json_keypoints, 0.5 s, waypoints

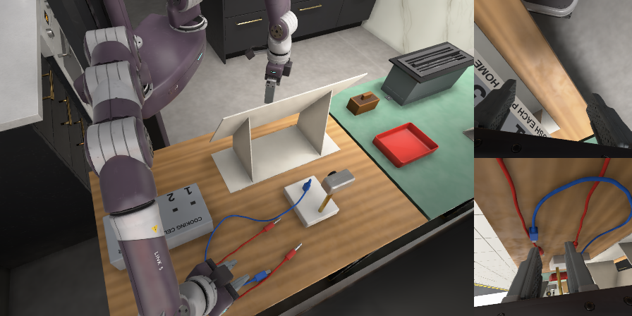R 472 -491 74, 34 60 -73, -86 51 2, 32. L 403 95 131, 0 0 -100, 0 100 0, 94. Base. Camera 512 -635 720, -18 57 -80, 95 32 1
{"right": {"points": [430.6, -562.1, 160.9, 493.8, -503.9, 73.2, 449.3, -477.3, 74.1]}, "left": {"points": [402.9, 94.6, 251.0, 402.6, 151.7, 131.1, 402.6, 37.7, 130.9]}, "base": [0.0, 0.0, 0.000]}

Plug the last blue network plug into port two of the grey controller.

{"right": {"points": [429.9, -562.3, 154.7, 493.1, -504.1, 67.0, 448.6, -477.5, 68.0]}, "left": {"points": [402.9, 93.9, 244.2, 402.8, 151.0, 124.3, 402.8, 37.0, 124.2]}}
